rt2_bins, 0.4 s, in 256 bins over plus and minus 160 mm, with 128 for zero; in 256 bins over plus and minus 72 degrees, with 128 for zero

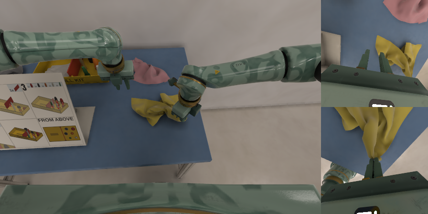R 385 -90 88, -1 0 -100, 75 -66 -1, 2. L 495 149 149, 14 1 -99, 7 -100 -1, 29. Base. Head 0 57. Camera 111 0 593, 54 0 -84, 0 -100 0

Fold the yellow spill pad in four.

0 105 132 119 128 126 104 255 128 128 128 128 128 128 189 128 128 128 128 128
